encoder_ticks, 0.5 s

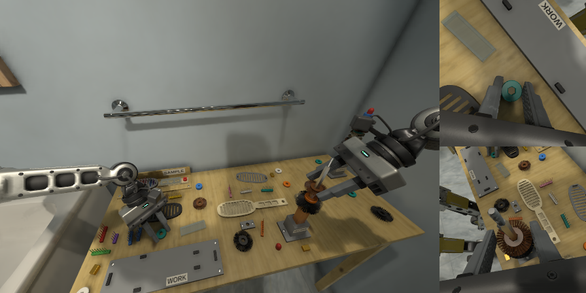R joints 108 62 -110 107 -45 62 -66, 406 -156 970, -9 67 -74, 99 14 0, 48. L joints 68 73 -95 113 -75 63 -87, 306 237 776, -23 -45 -87, -89 45 0, 28. Torso joints 357. Base. Camera 126 18 1247, 80 17 -58, 21 -98 0
3275,2752,801,3263,1537,2756,1293,48,2817,2875,964,3333,1195,2764,1062,28,357,0,0,2048

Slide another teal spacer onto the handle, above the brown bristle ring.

3252,2747,771,3263,1524,2720,1266,62,2886,2873,1024,3395,1227,2841,1167,23,357,0,0,2048
